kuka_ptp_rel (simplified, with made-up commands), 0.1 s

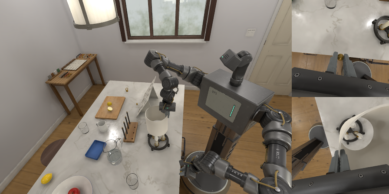R joints 127 33 -114 135 -66 20 -37, 391 -219 341, -1 0 -100, 73 -68 -1, 3. L joints 87 31 -102 113 -52 -21 -67, 527 94 185, 30 -38 -88, -78 -62 0, 16. Torso joints 927. Base. Camera 859 358 1153, -36 -68 -64, -84 53 -9

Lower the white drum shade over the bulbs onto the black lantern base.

R: PTP_REL {A1 -2.43, A2 -0.65, A3 -1.52, A4 0.13, A5 0.84, A6 -3.52, A7 0.19}
R: GRIP(0.5)
L: PTP_REL {A1 0.02, A2 0.13, A3 0.01, A4 0.14, A5 0.01, A6 -0.02, A7 0.00}
L: GRIP(0.0)
